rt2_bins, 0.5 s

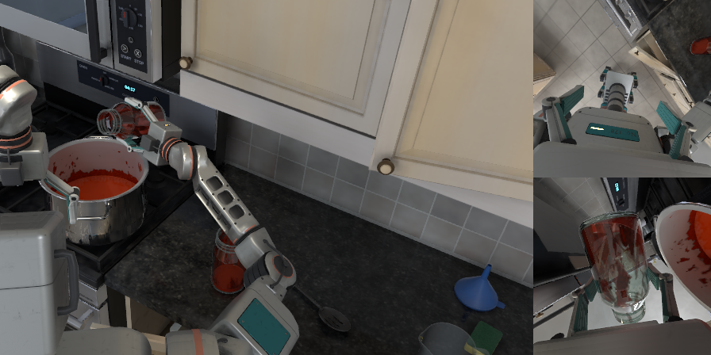R 842 -159 1272, 81 59 -4, -22 24 -94, 95. L 343 11 1368, 0 0 -100, 0 -100 0, 144. Camera -500 -203 2115, 77 -20 -60, -18 -98 10

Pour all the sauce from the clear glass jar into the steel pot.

0 133 132 125 93 102 131 122 128 128 128 128 128 128 0
